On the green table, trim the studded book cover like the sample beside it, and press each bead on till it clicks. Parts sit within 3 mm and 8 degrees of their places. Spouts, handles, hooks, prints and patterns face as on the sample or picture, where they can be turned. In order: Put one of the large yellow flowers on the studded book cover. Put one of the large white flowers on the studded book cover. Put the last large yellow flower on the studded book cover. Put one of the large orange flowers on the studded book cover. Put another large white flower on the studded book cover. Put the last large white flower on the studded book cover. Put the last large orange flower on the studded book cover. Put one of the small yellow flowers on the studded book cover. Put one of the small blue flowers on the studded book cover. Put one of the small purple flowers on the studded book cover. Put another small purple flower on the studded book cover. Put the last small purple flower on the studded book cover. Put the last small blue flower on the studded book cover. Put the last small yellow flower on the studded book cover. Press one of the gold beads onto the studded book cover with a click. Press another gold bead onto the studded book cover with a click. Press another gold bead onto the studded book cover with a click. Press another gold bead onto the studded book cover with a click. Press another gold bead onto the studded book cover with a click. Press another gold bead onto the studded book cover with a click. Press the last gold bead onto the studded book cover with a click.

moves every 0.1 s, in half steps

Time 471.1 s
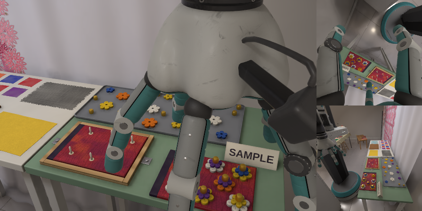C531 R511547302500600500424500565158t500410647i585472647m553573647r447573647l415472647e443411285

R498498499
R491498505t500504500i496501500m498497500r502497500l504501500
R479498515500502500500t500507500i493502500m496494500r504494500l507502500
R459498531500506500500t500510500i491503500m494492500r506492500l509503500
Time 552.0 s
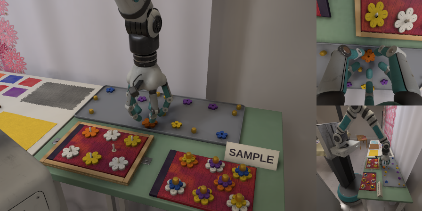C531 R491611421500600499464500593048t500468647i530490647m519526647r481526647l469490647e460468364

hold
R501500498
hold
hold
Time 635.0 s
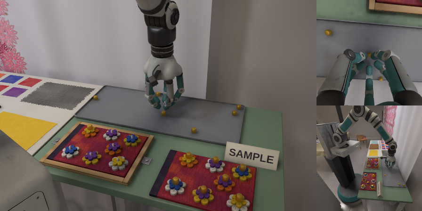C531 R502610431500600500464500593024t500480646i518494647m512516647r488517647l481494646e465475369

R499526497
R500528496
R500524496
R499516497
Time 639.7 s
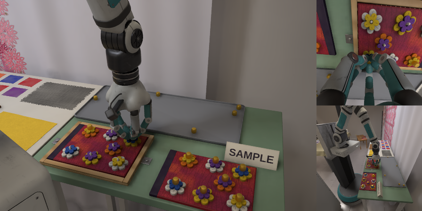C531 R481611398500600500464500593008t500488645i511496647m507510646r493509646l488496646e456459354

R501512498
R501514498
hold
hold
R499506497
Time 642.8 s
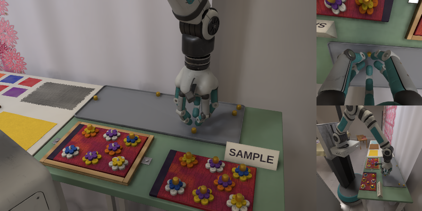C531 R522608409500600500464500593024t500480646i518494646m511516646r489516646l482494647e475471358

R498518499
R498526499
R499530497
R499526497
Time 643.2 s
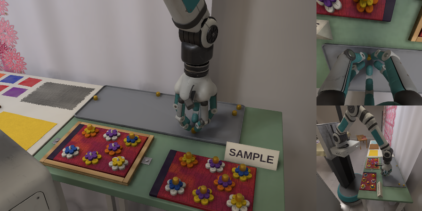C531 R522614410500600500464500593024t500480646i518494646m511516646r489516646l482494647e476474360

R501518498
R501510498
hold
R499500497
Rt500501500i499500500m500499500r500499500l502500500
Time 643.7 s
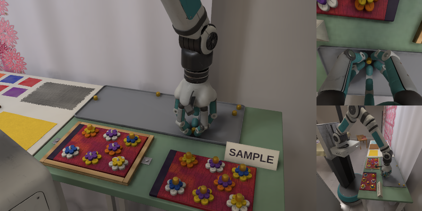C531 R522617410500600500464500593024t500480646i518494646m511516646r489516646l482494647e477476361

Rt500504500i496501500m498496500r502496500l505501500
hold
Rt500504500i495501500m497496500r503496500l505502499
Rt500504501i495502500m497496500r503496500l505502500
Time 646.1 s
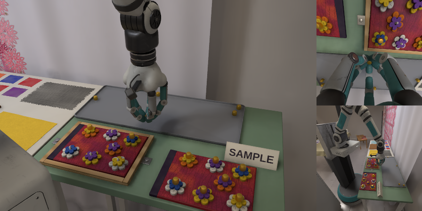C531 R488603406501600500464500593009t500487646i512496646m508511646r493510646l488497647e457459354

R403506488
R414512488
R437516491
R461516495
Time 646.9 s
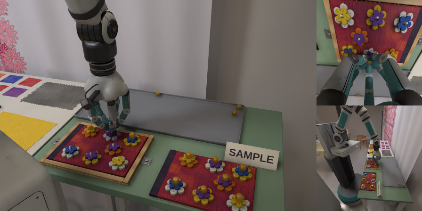C531 R467608404500600500464500593009t500487646i512496646m508510646r493510646l488497647e448457355

R499502497t500513493i482506489m490485489r510486490l519505488
R499508497t500515490i479507486m487482485r512483486l522506484
R499510497m487481485r513483486l523506484
R499508497
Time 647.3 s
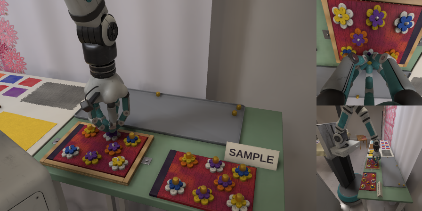C531 R467609404500600500464500593008t500488646i512496646m508510646r493509646l489497646e449458357

R501506498t500515491i479507486
R501506498
hold
hold
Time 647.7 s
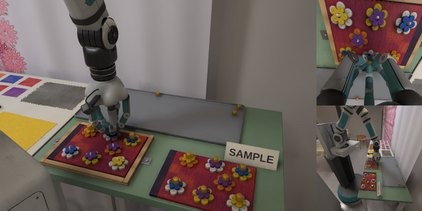C531 R467611404500600500464500593008t500488646i512496646m508510646r493509646l489497646e449459358

hold
R500504496
R500508496
R500510496
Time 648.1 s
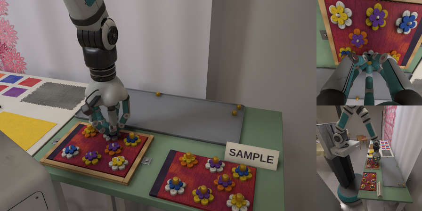C531 R467611404500600500464500593008t500488646i512496646m508510646r493509645l489497646e449459358

R500514496
hold
Rr512484488l522506485
Ri478507485m487482486r512483487l522507485
hold
R500510496
R500506496
R500500496t500511493i483505489m490486489r510487490l517505489
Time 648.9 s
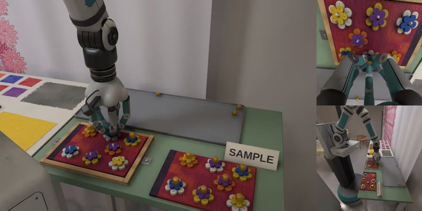C531 R467611404500600500464500593008t500488646i512496646m508510646r493509645l489497646e449459358

Rt500504498i494502497m496495497r504495497l506502497
Rt500499500i501500500m501500500r500500499l500500499
Rr500501500l499500500
Rt500499500m501500500r500500499
Ri501500500m500500499r499500500
Rt500498500i502499500m501501500r499501500l499499500
Rm501501499
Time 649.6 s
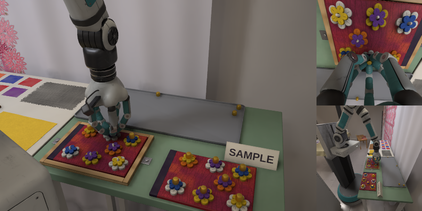C531 R467611404500600500464500593014t500485646i514495646m509512646r491511646l487496646e449459358

Ri501499499m501501499l498499499
Ri501499500m500501500
R501496498i502499500m501501501r499501500l498499500
R504482500t500499500m501501501
R513466501r499501500l498499501
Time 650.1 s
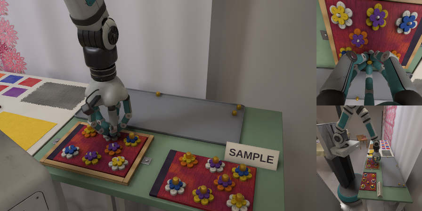C531 R467610404500600500464500593016t500484646i516495646m510513646r491512646l485495646e449459357

R536454508t500497500i503499500m501502500r498503500l496499500
R560452517500498500500t500497500l497499500
R581460523500494500500m501502500
R596470525500494500500i501500501m501502500r499502501l499499501
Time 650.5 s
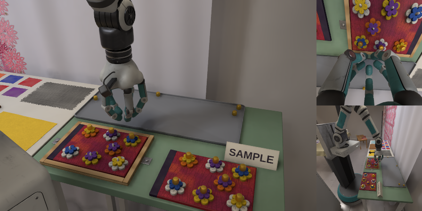C531 R479601408500600500462500592022t500481646i518494646m511515646r489515646l482494646e452457353

R599482527500494500500
R601488527501492498500
R601494527501492498500
R601498527501494498500
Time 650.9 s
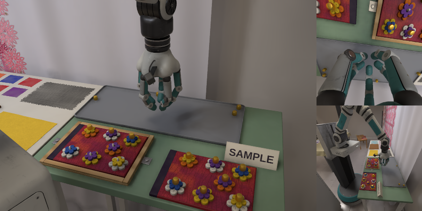C531 R502598414500600500457500590024t500481646i519494647m512516646r488516647l481494647e462462355

R599504527501494498500
R599506527500492500500
R599508528500492500500
R601510527501494498500
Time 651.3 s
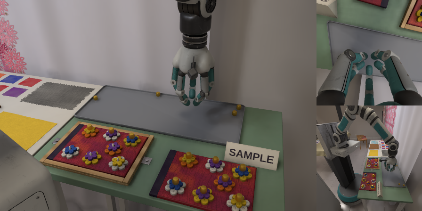C531 R524599421499600500452500588024t500481646i519494647m512516646r488516647l481494647e473472360

R599514527501494498500
R597518528501494498500
R591522525501494498500
R582524521501494498500
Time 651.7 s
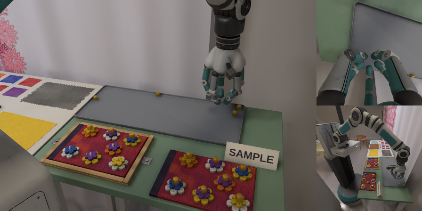C531 R545604427499600499448500585024t500481646i519494647m512516646r488516647l481494647e485488365

R559522514501494498500
R536520508
R516512504503498499500
hold
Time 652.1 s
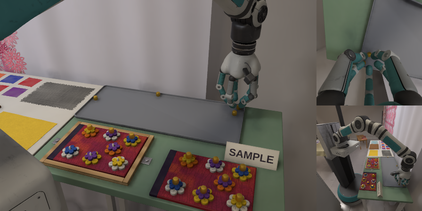C531 R555608429500600500445500584024t500481646i519494647m512516646r488516647l481494647e490498367

hold
hold
R499506497
R499516497
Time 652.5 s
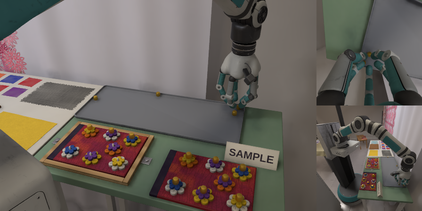C531 R555609430500600500445500584024t500481646i519494647m512516646r488516647l481494647e490498367

R499526497
R499530497
R499526497
R499516497
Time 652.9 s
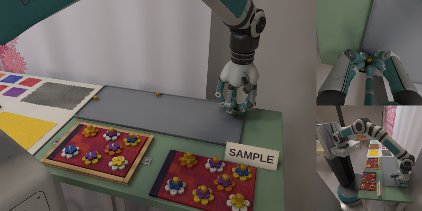C531 R554615429500600500445500584024t500481646i519494647m512516646r488516647l481494647e491502368

R499510497
R499504497
hold
Rt500501500i498501500m499499500r501499500l502501500
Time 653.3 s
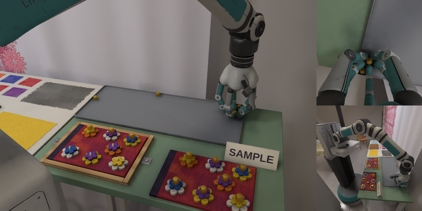C531 R554617429500600500445500584024t500481646i519494647m512516646r488516647l481494647e491502368

Rt500504500i495502500m497496500r503496500l505502500
Ri494502500l505502500
Rt500504500i494502499m497496500r503496500l506502499
Rt500504500i494502499m497496500r503496500l506502499
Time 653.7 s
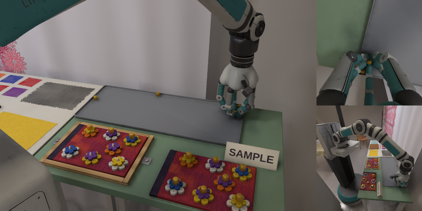C531 R554617429500600500445500584014t500485646i513496647m509512647r491512647l486496647e491502368

Rt500504500i494502500m497496500r503496500l505502500
Rt500504500i499500500m498498500r501499500l500500499
Rt500501499i496501498m498497498r502497498l504501498
Rt500504497i491503494m495493495r505493495l509503495
Rt500507495i487504491m493490492r508489492l513504492
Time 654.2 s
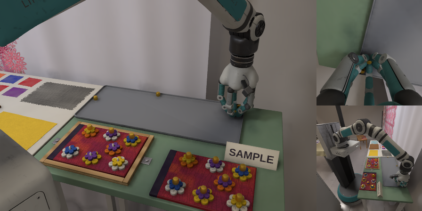C531 R554617429500600500445500584011t500487646i512496647m508511647r492511647l487496647e491502368

Rt500508495i486505491m492490492r509489492l514505491
Rm493490493l514505492
Ri487504493r508490493l513504493
hold
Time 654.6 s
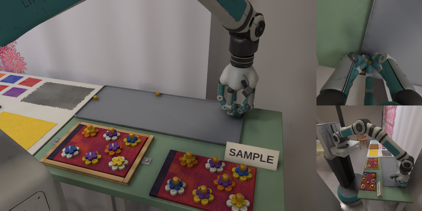C531 R554617429500600500445500584009t500488646i512496647m508510646r492510647l488496647e491502368

hold
R495486496
R488472493
R466460483
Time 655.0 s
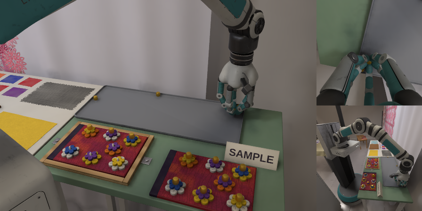C531 R553614429500600500445500584009t500488646i512496647m508510646r492510647l488496647e490499367

R443456472
R425460462
R412468457
R405478453
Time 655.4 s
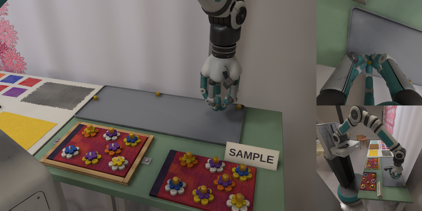C531 R538606422500600501445500584009t500488646i512496647m508510646r492510647l488496647e481481363

R405484453
R405488453
R403490453
R403494453t500506497i487505492m493491494l513505492
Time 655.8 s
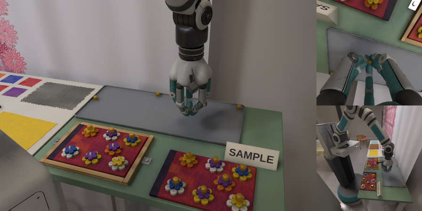C531 R516603412501600501445500584009t500488646i512496647m508510646r492510647l488496647e470467357

R403496453
R405498453
R405500453
R405502453
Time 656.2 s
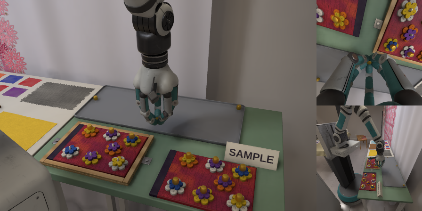C531 R495603402501600500445500584009t500488646i512496647m508510646r492510647l488496647e460459352

R405504452
R411508454
R419512460
R439514470
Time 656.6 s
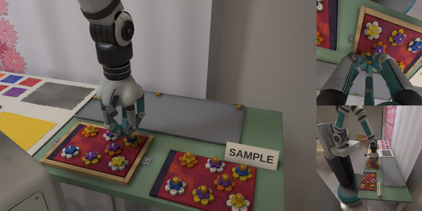C531 R475605393501600500445500584009t500488646i512496647m508510646r492510647l488496647e451454348

R461512479
R481506488
hold
hold
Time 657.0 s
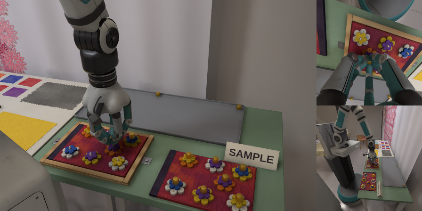C531 R470607390500600500445500584009t500488646i512496647m508510646r492510647l488496647e449454348

hold
R501506498t500511494i481507487m490486490r511485489l520506487
R501510498t500513492i477508484m487483487r513482486l523507484
R501510498t500513492i477508483r513482485l523507483
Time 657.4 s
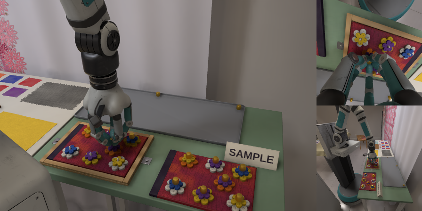C531 R470609390500600500445500584008t500488645i511496647m507510646r492510646l488496647e450454350

R501508498r513482485
R501508498
R501506498l523508484
R499502497
